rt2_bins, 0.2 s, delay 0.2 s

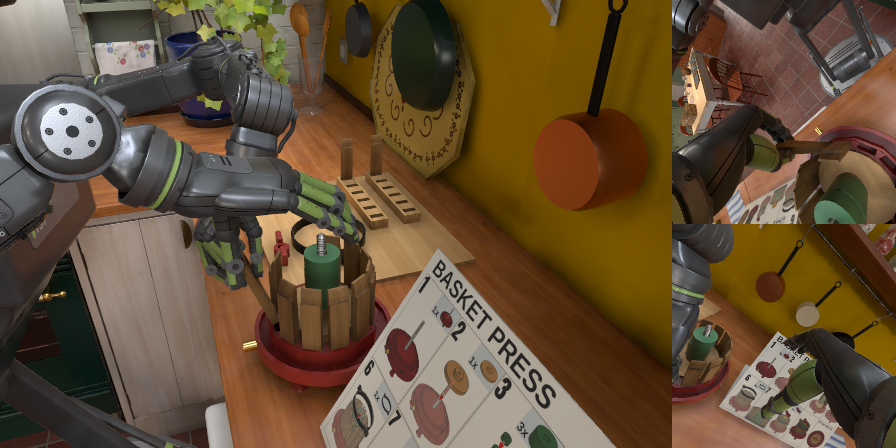R 478 -280 1223, 31 11 -94, 89 32 33, 96, tips 15 -12 123, 21 106 124, 4 106 125, -13 107 122, -28 104 102. L 410 -140 1097, 34 -19 -92, 92 28 28, 7, tips 15 -35 125, 24 -56 126, 6 -57 125, -10 -43 56, -22 -42 51. Base. Camera 512 -701 1502, 3 86 -51, 100 -4 -1

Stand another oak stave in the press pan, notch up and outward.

0 128 128 128 128 128 128 0 128 128 128 128 128 128 128 128 128 128 128 128 128 128 128 130 128 125 130 126 134 255 128 128 128 128 128 128 128 128 128 128 128 128 128 128 128 128 128 128
